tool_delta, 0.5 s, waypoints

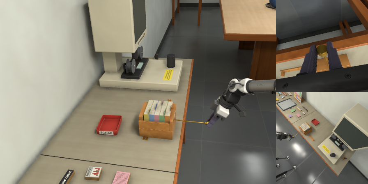R 288 758 998, -45 89 11, -25 -1 -97, 21. Base. Camera 821, -3 50 87, 100 6 0

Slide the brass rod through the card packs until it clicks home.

R427501538500500500479 B500500500
